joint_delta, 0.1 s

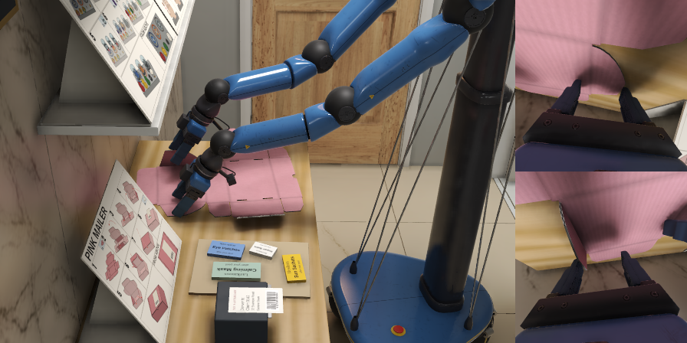R joints -15 40 47 -7 -52 18, 766 -53 70, 58 5 -82, -2 100 5, 70. L joints -7 41 35 0 -42 5, 771 128 20, 57 -7 -82, 6 100 -5, 70. Torso joints 715. Base. Camera 795 1629 1061, -13 -83 -53, -99 15 1

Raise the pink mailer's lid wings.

R498504498506499502499 L501499502507499496499 B500500500
